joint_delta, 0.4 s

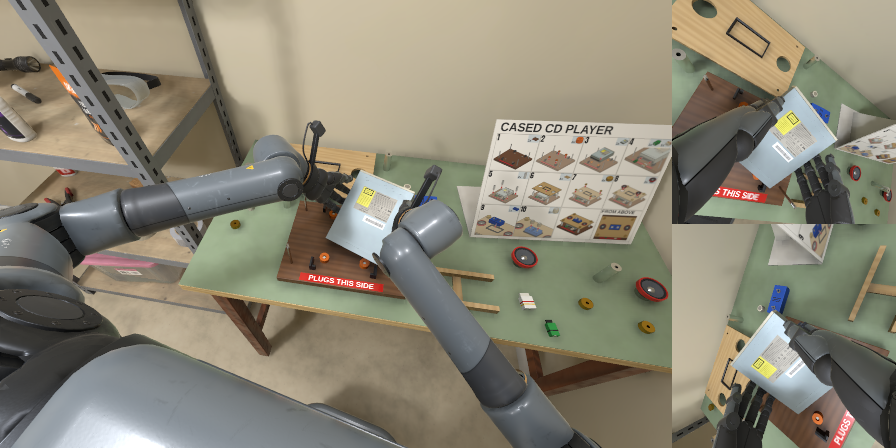R joints 18 12 -46 107 7 -69 150, 554 90 983, 39 86 -34, 40 -49 -78, 32, tips 58 103 74, 34 146 91, 6 157 96, -22 147 93. L joints 24 63 -41 116 70 -46 114, 555 119 988, 3 -93 -36, -56 -32 76, 31, tips 58 -103 74, 34 -146 92, 6 -156 97, -22 -147 94. Torso joints 747. Base. Camera 119 25 1494, 57 20 -80, 34 -94 0

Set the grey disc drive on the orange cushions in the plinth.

R502493502501515525492484t500500500i499491511m500488513r501491510 L501493504508527507486485t500500500i499507508m500508509r501510511 B500500500
